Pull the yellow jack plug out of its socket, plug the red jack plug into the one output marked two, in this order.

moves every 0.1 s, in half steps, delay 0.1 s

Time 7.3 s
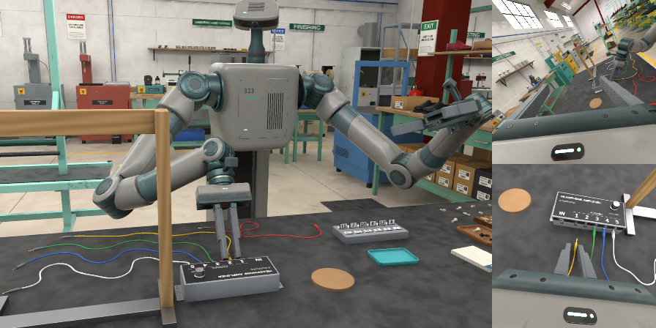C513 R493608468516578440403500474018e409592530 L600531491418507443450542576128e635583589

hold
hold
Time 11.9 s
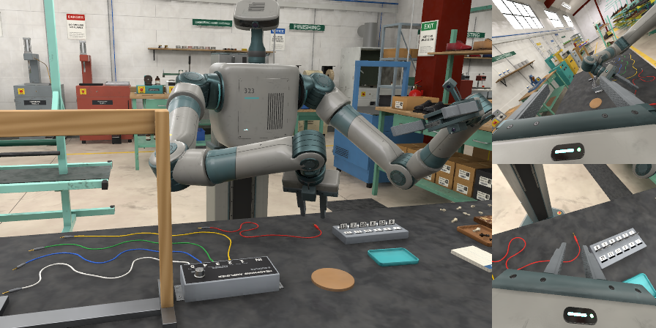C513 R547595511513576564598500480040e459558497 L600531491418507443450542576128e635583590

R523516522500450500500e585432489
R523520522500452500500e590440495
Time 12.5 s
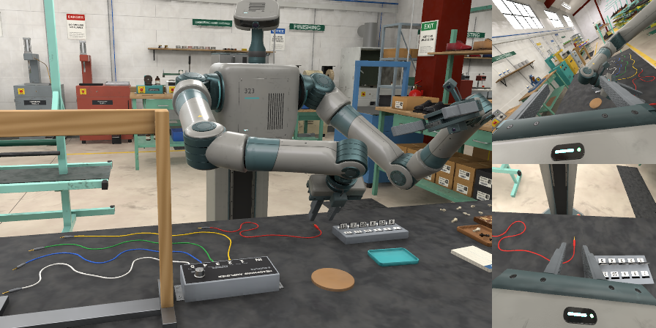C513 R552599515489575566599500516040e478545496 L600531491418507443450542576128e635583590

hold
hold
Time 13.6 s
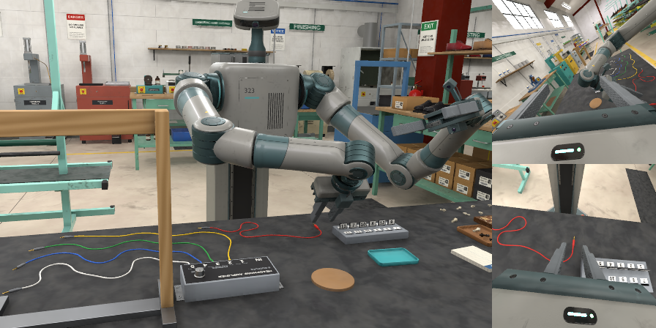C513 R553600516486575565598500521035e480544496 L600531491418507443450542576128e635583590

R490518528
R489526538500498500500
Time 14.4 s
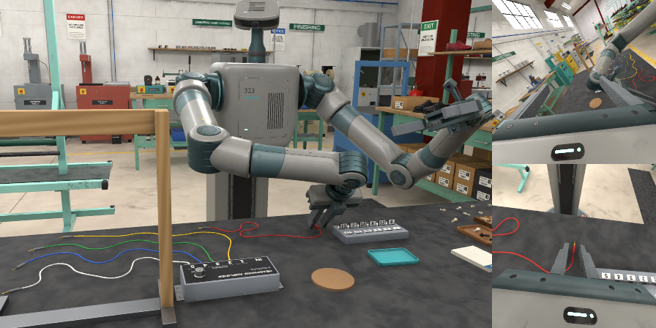C513 R550608523486575565598500522026e477549497 L600531491418507443450542576128e635583590

hold
R498500501498500501474
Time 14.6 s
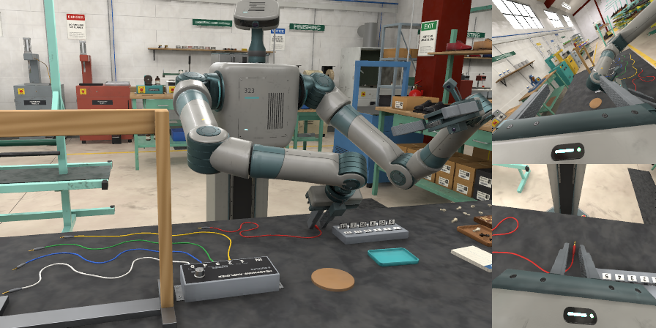C513 R550608523486575565598500522026e477549497 L600531491418507443450542576128e635583590

hold
hold
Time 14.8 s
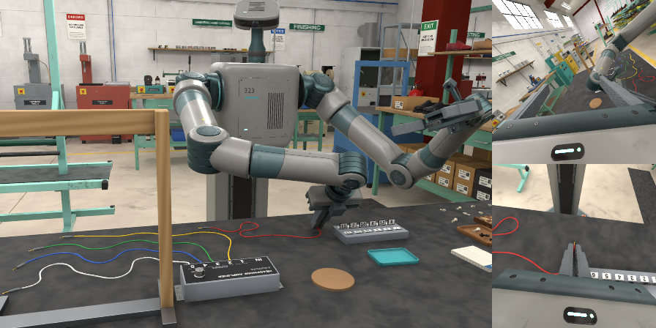C513 R551608523485575564598500522006e477549497 L600531491418507443450542576128e635583590

hold
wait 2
R493492499499502498500
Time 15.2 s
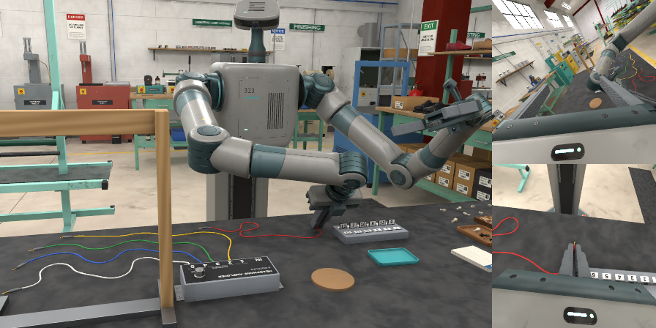C513 R551608523485575564598501522006e477549497 L600531491418507443450542576128e635583590

R488482495499506498500
R477462487500512500500
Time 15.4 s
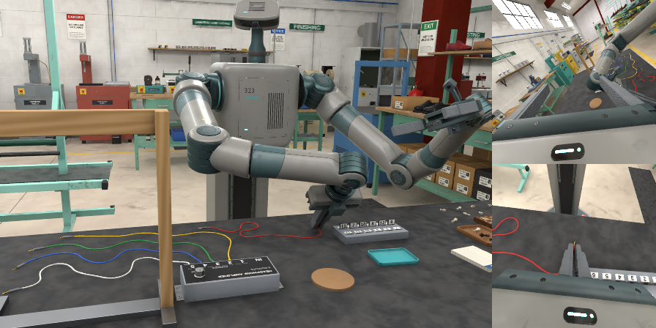C513 R550607523486575564598500521006e476549497 L600531491418507443450542576128e635583590

R468444479502520499500
R463438472502532499500
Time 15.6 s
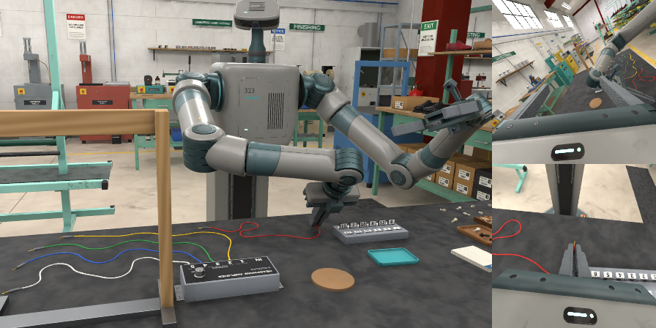C513 R548604521489576565599500516006e472547495 L600531491418507443450542576128e635583590

R459446470502540499500
R462464471500548500500
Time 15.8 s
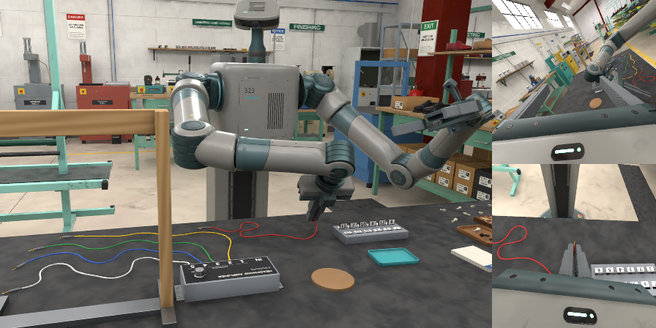C513 R545599519496576565600500506006e465545494 L600531491418507443450542576128e635583590

R465480473500550500500
R471492475500552500500
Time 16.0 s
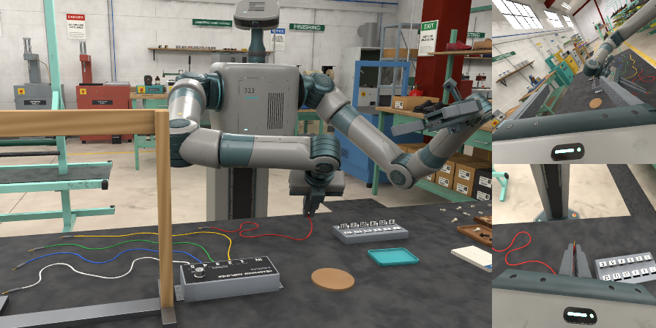C513 R542597516505576565600500492006e456545493 L600531491418507443450542576128e635583590

R473498476502552499500e404502504
R473500476502552499500
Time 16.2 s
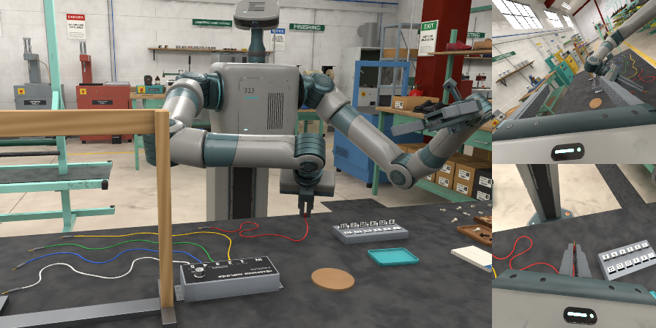C513 R540597514514576564598500478006e448545494 L600531491418507443450542576128e635583590

R472500474502552499500
R472498474500552500500
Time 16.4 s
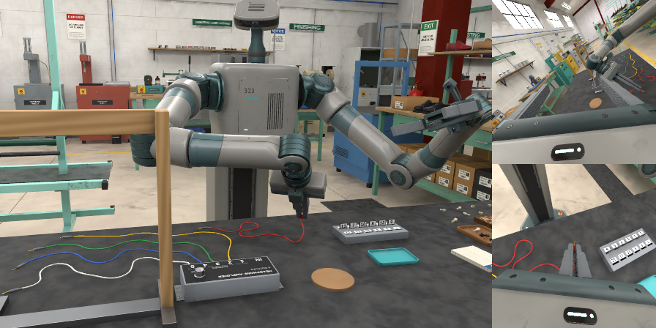C513 R538597512524575561593500464006e440545494 L600531491418507443450542576128e635583590

R473498471500552500500
R473498471500552500500
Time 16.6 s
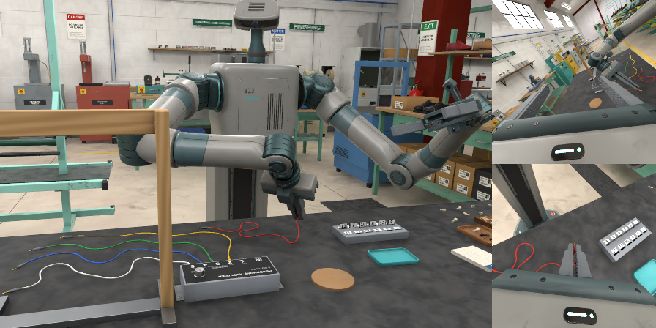C513 R536597510532576557587500451006e433545496 L600531491418507443450542576128e635583590

R473500471502552499500
R473500471502552499500
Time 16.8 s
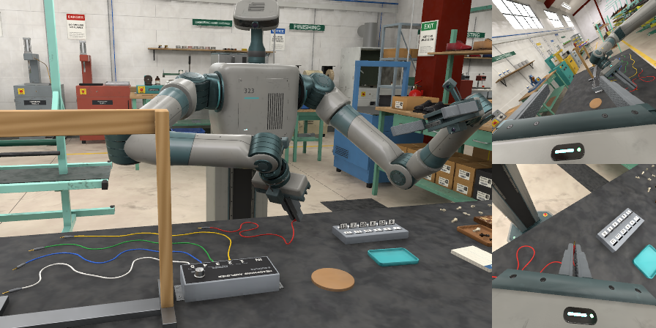C513 R534597507540575552579500439006e426545497 L600531491418507443450542576128e635583590

R471498472499552498500
R471498470499550498500
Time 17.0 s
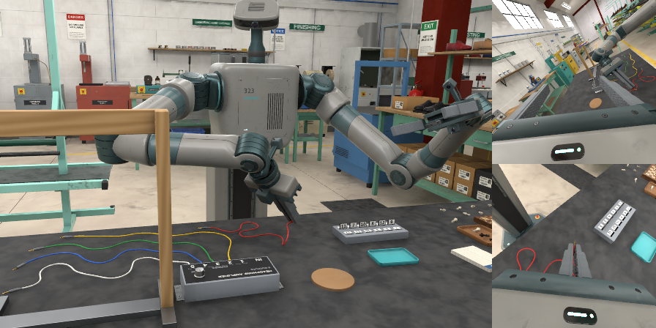C513 R532597505547575546569500428006e419545499 L600531491418507443450542576128e635583590

R471498470499550498500
R470500469500552500500
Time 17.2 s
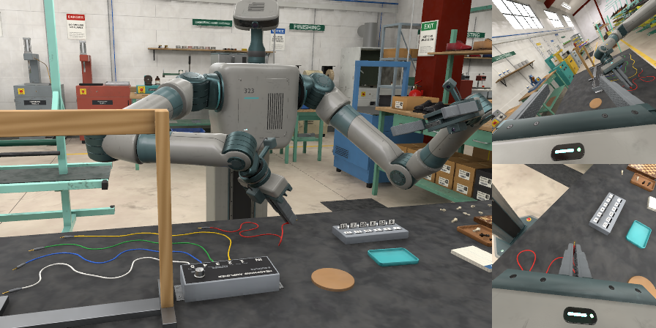C513 R530597502553575539559500419006e412544502 L600531491418507443450542576128e635583590

R470500469500552500500e434482529
R469500467500552500500
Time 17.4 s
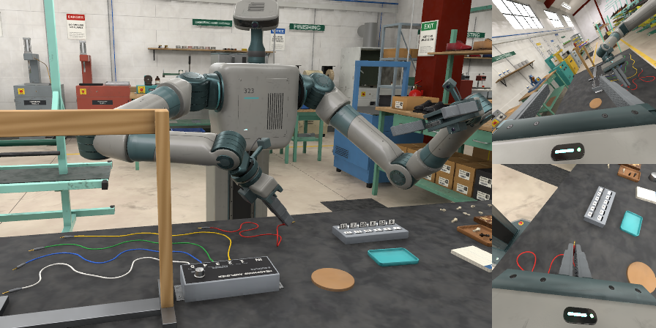C513 R527597500558575530546500411006e406543504 L600531491418507443450542576128e635583590

R469498467500552500500
R467498468500552500500
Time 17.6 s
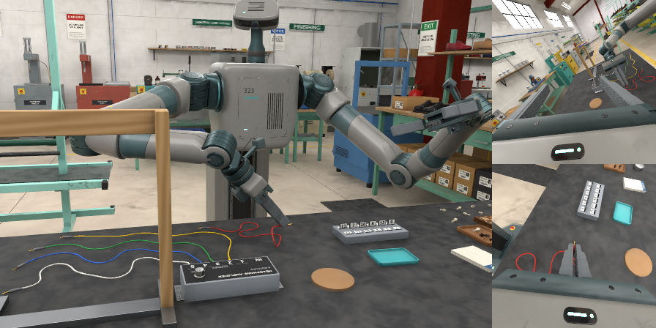C513 R525597497562575522533500406006e401541507 L600531491418507443450542576128e635583590

R468498470500552500500
R467498468499552498500
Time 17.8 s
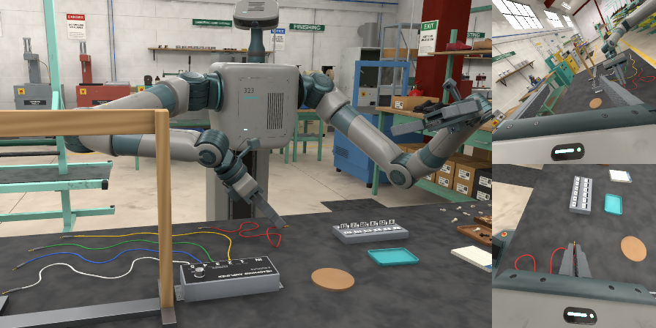C513 R522597494565575512519500402006e397540509 L600531491418507443450542576128e635583590

R467498468499552498500
R465498469500552500500
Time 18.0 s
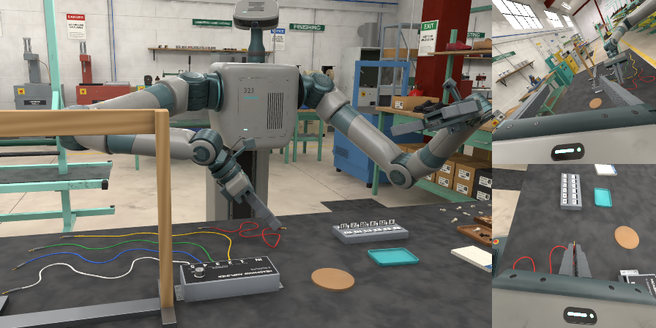C513 R519597491566575503504500400006e393539512 L600531491418507443450542576128e635583590

R465498469500552500500
R465498469500552500500
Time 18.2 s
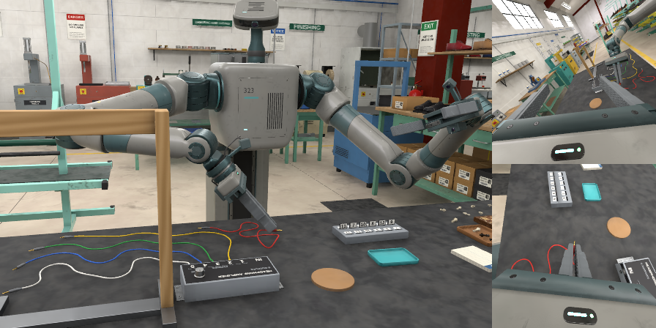C513 R517598489566575494490500400006e390539514 L600531491418507443450542576128e635583590

R464500467498552501500
R462500468498552501500
